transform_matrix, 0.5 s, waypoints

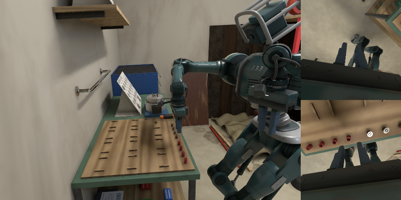R 448 -28 97, -1 0 -100, -11 -99 0, 32. L 298 362 266, -1 0 -100, 30 -95 0, 21. Base. Camera 704 823 536, -13 -94 -30, -99 16 -5
right matrix: 0.994 -0.111 -0.012 0.448 -0.111 -0.994 0.002 -0.028 -0.013 -0.001 -1.000 0.097; gripper: 0.032
left matrix: 0.954 0.301 -0.007 0.298 0.301 -0.954 0.002 0.362 -0.006 -0.004 -1.000 0.266; gripper: 0.021
base: 0.000 0.000 0.000

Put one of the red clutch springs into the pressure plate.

right matrix: 0.995 -0.103 -0.012 0.448 -0.103 -0.995 0.004 -0.020 -0.012 -0.003 -1.000 0.036
left matrix: 0.954 0.301 -0.008 0.298 0.301 -0.954 0.003 0.361 -0.006 -0.005 -1.000 0.266
base: 0.000 0.000 -0.001
